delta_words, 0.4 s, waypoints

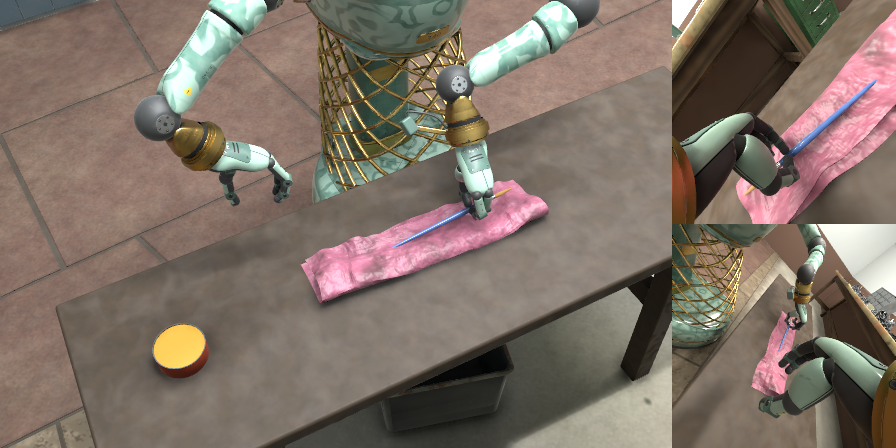R -173 820 766, 0 100 -1, 98 0 18, 46, tips 13 10 105, 18 68 105, 3 68 105. L 141 947 827, 0 100 0, -36 0 93, 0, tips 15 -29 91, 16 -45 92, 5 -37 55. Camera 1432, -6 76 65, 100 7 0

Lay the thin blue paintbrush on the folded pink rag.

R right 0 close 1t500500500i500500500m500500500 L left 1 tipnear 1 tipleft 2t501492496i502508495m500499499
